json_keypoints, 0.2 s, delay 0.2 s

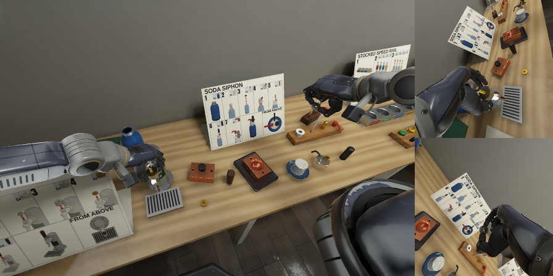R 421 -459 376, 27 -20 -94, 94 27 21, 9, tips 17 29 106, 18 62 108, 6 45 64, -10 42 58, -22 41 52. L 449 54 214, 0 0 -100, -59 80 1, 41, tips 15 -18 124, 24 -75 125, 6 -75 125, -10 -40 66, -22 -39 60. Base. Head -17 49. Camera 108 -25 725, 63 -20 -75, -30 -95 0
{"right": {"points": [388.7, -434.2, 489.0, 407.5, -462.5, 373.0, 434.5, -454.6, 379.0], "thumb": [17.1, 29.5, 106.4], "index": [17.9, 61.7, 107.6], "middle": [6.4, 44.7, 64.1], "ring": [-9.9, 42.4, 57.6], "little": [-21.6, 41.5, 51.7]}, "left": {"points": [449.7, 53.5, 334.1, 431.0, 78.8, 214.3, 467.5, 29.3, 214.0], "thumb": [15.2, -18.5, 124.3], "index": [23.6, -74.8, 125.5], "middle": [6.0, -75.1, 124.9], "ring": [-9.9, -39.8, 65.8], "little": [-21.6, -38.6, 59.8]}, "base": [0.0, 0.0, 0.000], "head": [-0.302, 0.849]}

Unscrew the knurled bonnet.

{"right": {"points": [388.5, -433.5, 489.3, 409.0, -461.4, 373.7, 432.8, -454.5, 379.1], "thumb": [16.9, 30.9, 105.5], "index": [18.5, 57.0, 105.7], "ring": [-10.0, 42.1, 57.5], "little": [-21.0, 40.6, 52.3]}, "left": {"points": [450.3, 53.6, 334.3, 443.0, 84.2, 214.5, 457.6, 24.9, 214.1], "thumb": [15.4, -18.5, 124.3], "middle": [6.0, -75.2, 124.9], "ring": [-9.9, -39.8, 65.9], "little": [-21.4, -38.7, 59.9]}, "head": [-0.299, 0.848]}
